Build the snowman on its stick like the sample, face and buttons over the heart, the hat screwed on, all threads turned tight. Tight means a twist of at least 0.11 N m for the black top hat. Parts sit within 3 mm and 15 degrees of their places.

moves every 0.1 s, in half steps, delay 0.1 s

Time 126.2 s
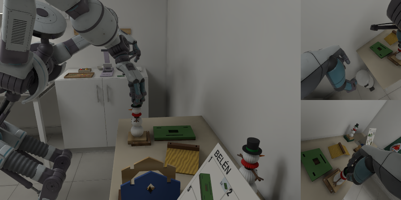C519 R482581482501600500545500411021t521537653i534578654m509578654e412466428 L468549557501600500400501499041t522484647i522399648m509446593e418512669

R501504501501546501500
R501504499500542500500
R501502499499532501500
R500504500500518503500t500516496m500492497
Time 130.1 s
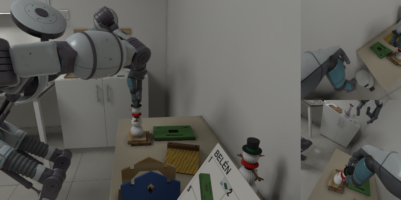C519 R482582481501600499487501599036t521529653i534586654m509586654e407522381 L468549557501600500400501499041t522484647i522399648m509446593e418512669

R503500503500390503500
R501498504500388503500
R501498504497396503500
R501498504497412503500
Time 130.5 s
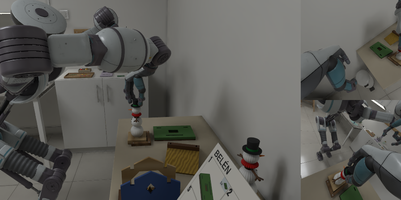C519 R482581482501600501428500570036t521529653i534586654m509586654e421518390 L468549557501600500400501499041t522484647i522399648m509446593e418512669

R501498504497446503500
hold
hold
hold
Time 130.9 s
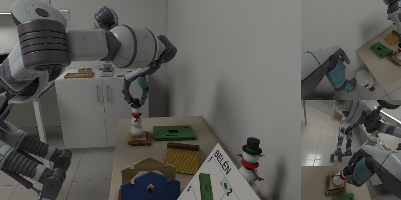C519 R482581482500600500410500544036t521529653i534586654m509586654e430515399 L468549557501600500400501499041t522484647i522399648m509446593e418512669

R500500500
hold
hold
Rt500503500i499497500m500497500
Rt500506500i499494500m500494500
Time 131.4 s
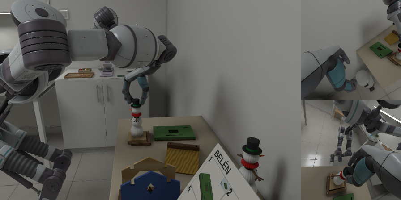C519 R482581482500600500410500544035t521530653i534585654m509586654e430515399 L468549557501600500400501499041t522484647i522399648m509446593e418512669

R500498500500500497500t500509500i500496500
Rt500503500i500496500m500495500
R500500500500502500500t500498500i500496500m500495500
Rt500501500i500499500m500499500
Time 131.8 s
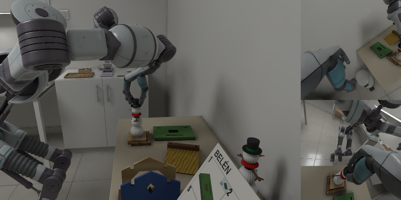C519 R482581482501600500410501544025t521534653i534580655m509579654e430515399 L468549557501600500400501499041t522484647i522399648m508446593e418512669

R501502499500504500500t501511498i499497499m499498499
R500502500500508500500t502519495i499495498m499496497
R500504500500516500500t502518495i499493498m499494497
R500502500500522500500t502517495i499491497m500492497
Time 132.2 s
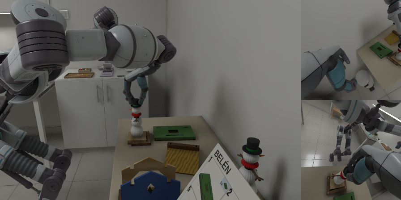C519 R483581482500600500413500549021t521538652i534580654m508579653e429515398 L468549557501600500400501499041t522484647i522399648m509446593e418512669

R500502500500530500500
R500502500501538499500
R500502500501544499500i499491498
R499502499501548499500
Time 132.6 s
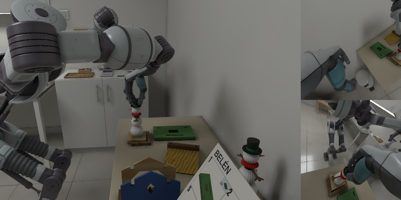C519 R482581482500600499428501569021t521538653i534579654m509578653e424516393 L468549557501600500400501499041t522484647i522399648m509446593e418512669

R501502499500550500500
R500502500501550499500
R500502500501542499500
R499504499503530500500
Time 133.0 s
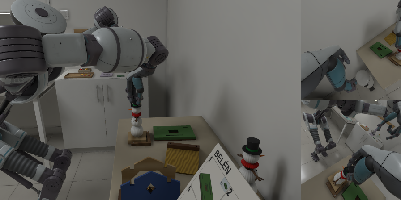C519 R482581482501600499455501589020t521538653i534579654m509578654e416518387 L468549557501600500400501499041t522484647i522399648m509446593e418512669

R500502500500520500500
R500502500500516500500
R501502501500514500500
R500502500501516499500
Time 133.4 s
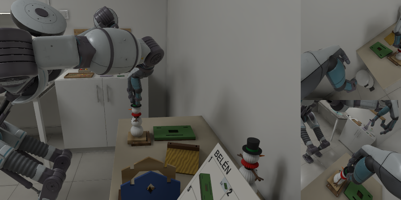C519 R482581482500600499467501594020t521538653i534579654m509578654e413519385 L468549557501600500400501499041t522484647i522399648m509446593e418512669

R500502500501522499500
R500502500501534499500
R500500500500496500500
hold
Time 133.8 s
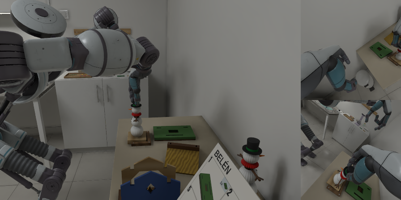C519 R482581482501600500478500598021t522538653i534579654m509578654e410520383 L467549557501600500400501499041t522484647i522399648m509446593e418512669

hold
hold
hold
R500502500500500500500
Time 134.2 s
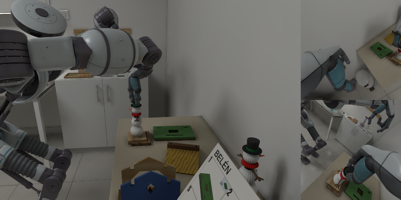C519 R482581482500600500472500596021t522538653i534579654m509578654e412520384 L468549557501600500400501499041t522484647i522399648m509446593e418512669

R501502501500506500500
R501500501500514500500
R500500500500520500500
R499502499500520500500
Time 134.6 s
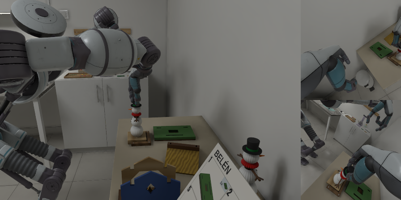C519 R482581482500600500478500598021t522538653i534579654m509578654e411520383 L468549557501600500400501499041t522484647i522399648m508446593e418512669

hold
hold
hold
hold
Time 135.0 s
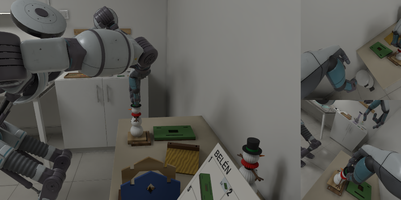C519 R482581482500600500485500599021t522538653i534579654m509578654e408521382 L468549557501600500400501499041t522484647i522399648m509446593e418512669

R500502500499502499500
hold
hold
hold
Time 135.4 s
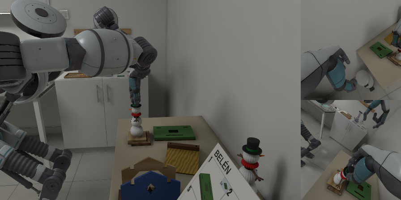C519 R482581482501600499486501599020t522538653i534579654m509578654e408520382 L468549557501600500400501499041t522484647i522399648m509446593e418512669

R503502500
hold
hold
R500502500500506500500
R500502500500512500500
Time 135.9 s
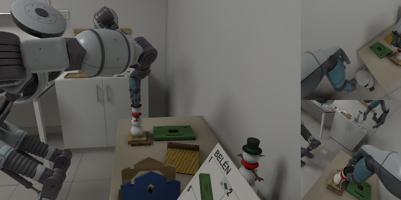C519 R482581482500600499487501599020t522538653i534579654m509578654e408520382 L468549557501600500400501499041t522484647i522399648m509446593e418512669

R500502500500518500500
R500502500500524500500
R500504500500534500500i498491497m500494498
R499504499501542499500
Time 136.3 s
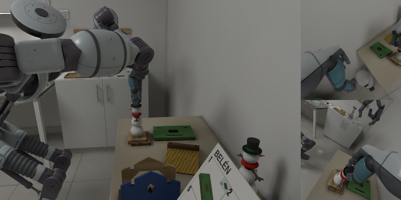C519 R482581482500600499504501600020t522538653i534579654m509578654e404521379 L468549557501600500400501499041t522484647i522399648m509446593e418512669

R499502499501546499500
R500502500500548500500
R500502500500548500500
R500502500500548500500
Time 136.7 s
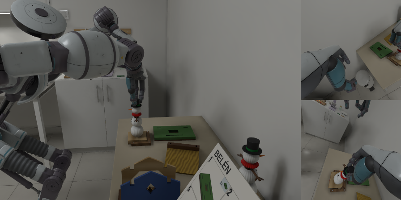C519 R482581482500600499536501593021t521538653i534579654m509578654e398523376 L468549557501600500400501499041t522484647i522399648m509446593e418512669

R500502500500550500500
R500502500500550500500
R499502501500548497500
R499504501500548497500
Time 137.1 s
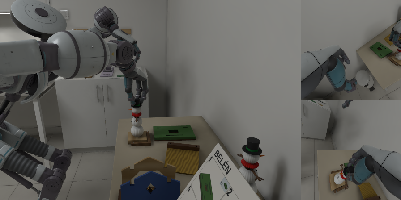C519 R482582482499600500562501578021t521538653i534579654m509578654e394522375 L468549557501600500400501499041t522484647i522399648m509446593e418512669

R500504500500548500500
R500502500500548500500
R500502500500548500500
R499502501499550499500
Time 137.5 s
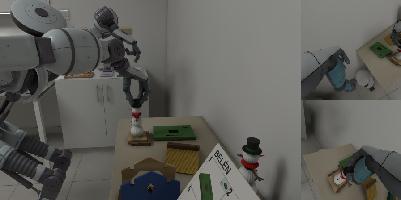C519 R482582482500600500585500553021t521538653i534579654m509578654e392518375 L468549557501600500400501499041t522484647i522399648m509446593e418512669

R500502500497550500500
R500502500499548501500
R500502500500548500500
R500502500500548500500
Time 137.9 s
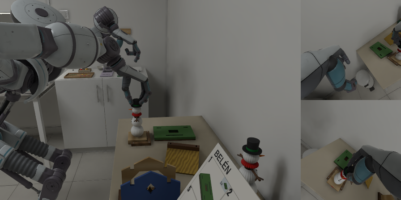C519 R482582482499600500598500517021t521538653i534579654m509578654e394507381 L468549557501600500400501499041t522484647i522399648m509446593e418512669

R500502500499550499500
R500502500497550500500
R501502501499548501500
R501502501499548501500
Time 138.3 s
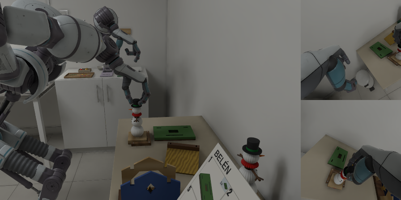C519 R482582482500600500599500487021t521538653i534579654m509578654e398498387 L468549557501600500400501499041t522484647i522399648m509446593e418512669

R500504500500548500500
R500502500499550499500
R500502500499550501500
R501502501499548501500
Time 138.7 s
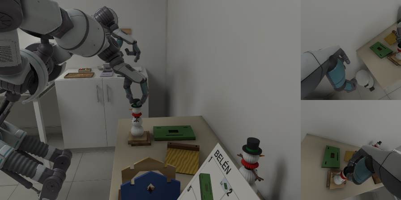C519 R482582482500600500587500451021t521538653i534579654m509578654e406485401 L468549557501600500400501499041t522484647i522399648m509446593e418512669

R501502501499548501500
R500502500500548500500
R500502500500548500500
R500502500499548501500
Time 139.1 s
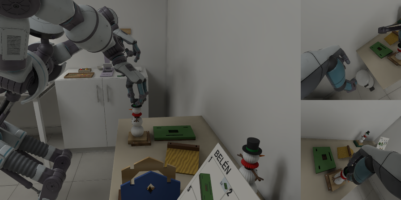C519 R482582482500600501566500425021t521538653i534579654m509578654e412478412 L468549557501600500400501499041t522484647i522399648m508446593e418512669

R501502501499550501500
R501502501499550501500
R500502500499548501500
R501502499499546501500
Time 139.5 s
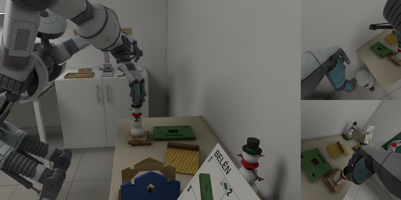C519 R482582482500600500536500407021t520538652i534579654m509579654e418473423 L468549557501600500400501499041t522484647i522399648m508446593e418512669

R501502499500544500500t505517496m499493498
R500502500500540500500
R500502500500526500500
R500500500500496500500t510516496m500491497
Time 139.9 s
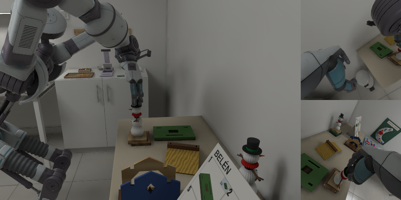C519 R482582483500600500511500401020t516539652i534578654m509580655e422472429 L468549557501600500400501499041t522484647i522399648m509446593e418512669

hold
hold
Rt511516496
hold
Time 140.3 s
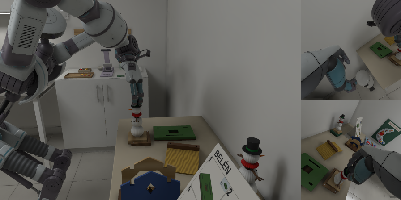C519 R482582482500600500517500402020t518538653i534578654m509580655e421472428 L468549557501600500400501499041t522484647i522399648m509446593e418512669

hold
hold
R500502497500504500500
Rt511517495
R500502500500504500500
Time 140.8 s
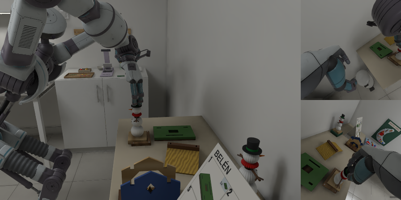C519 R482582482500600500516500401020t519538653i534578654m509580654e421472428 L468549557501600500400501499041t522484647i522399648m508446593e418512669

hold
hold
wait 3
R500502500500500500500t507509498i498495499m499495498e504508493
Rt501501500i500499500m500499500e509516486
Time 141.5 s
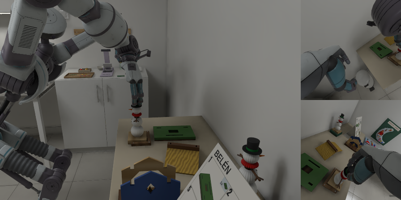C519 R482582483500600500516500401020t519538653i534578654m509580655e421472428 L468549557501600500400501499041t522484647i522399648m509446593e418512669

R500502497500502500500t500499500i500501500m500501500e512522483
R500502497e512522483
Rt500500499i500501500m500501500e512522483
R500498500i500501500m500502500e510524482
